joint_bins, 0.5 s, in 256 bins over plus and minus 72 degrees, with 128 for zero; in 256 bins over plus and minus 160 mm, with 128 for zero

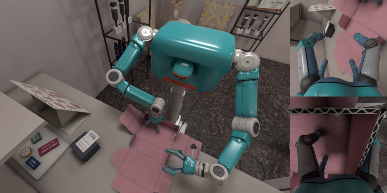R joints 62 25 -86 102 60 -78 -42, 340 -52 863, 4 1 -100, -70 71 -2, 96, tips 0 -55 123, 55 0 123, 0 55 124, -53 0 123. L joints 42 28 -30 62 110 -67 -10, 545 102 991, 5 -93 -36, -95 7 -31, 96, tips 0 54 124, 54 0 123, 0 -55 123, -54 0 123. Torso joints 554. Base. Camera 745 63 1696, -56 -27 -79, -44 90 1

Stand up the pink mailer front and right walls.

128 128 128 128 128 128 128 191 128 128 128 128 128 127 128 128 127 126 128 127 122 113 139 109 139 139 131 195 128 128 128 128 128 128 128 128 128 128 128 128 128 128 128 128
